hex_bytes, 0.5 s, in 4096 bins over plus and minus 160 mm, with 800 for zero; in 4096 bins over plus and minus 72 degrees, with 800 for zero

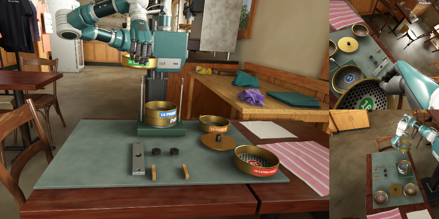R -77 88 811, -10 96 25, 35 27 -89, 0, tips 16 42 124, 22 54 126, 4 53 125, -12 47 121, -28 50 109. Base. Camera 412, 2 33 95, 100 -6 0

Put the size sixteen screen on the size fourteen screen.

C589DD9AD7FC7FC800FFF800800800800800800800800800800800800800800800800800800
